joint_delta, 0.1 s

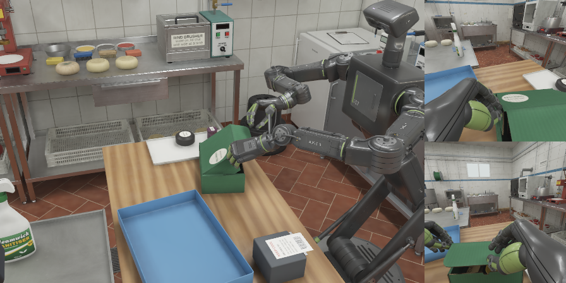R joints 66 41 -77 134 4 -90 124, 499 -79 1062, 60 45 -67, 78 -52 35, 8, tips 15 35 125, 21 57 126, 4 59 125, -12 59 122, -28 61 109. L joints 86 37 -92 88 66 -34 74, 619 48 1020, 6 -60 -80, -100 2 -8, 0, tips 15 -41 123, 21 -54 125, 4 -49 125, -13 -48 122, -28 -50 109. Torso joints 442. Base. Camera 1040 1215 1786, -24 -83 -50, -96 28 1

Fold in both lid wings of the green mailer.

R548547541429656654399492t500505500i500494500m500495500r500495500l500495500 L500500500500500500500501t500498499i500502500m500500500r500500500l500500500 B500500500
